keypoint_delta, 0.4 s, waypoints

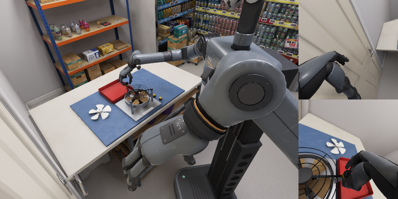R -213 782 1120, 2 100 -1, -98 1 -20, 31, tips 17 23 124, 26 71 125, 6 70 124, -13 40 67. L 7 331 188, 0 100 0, 99 0 12, 96, tips 17 13 122, 29 -106 123, 6 -107 125, -18 -107 121. Base. Camera 946, -3 65 76, 100 5 0

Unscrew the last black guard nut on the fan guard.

R499498501487501460504500540t500499500i500500500m500500500r500500500 L499500500 B500500500
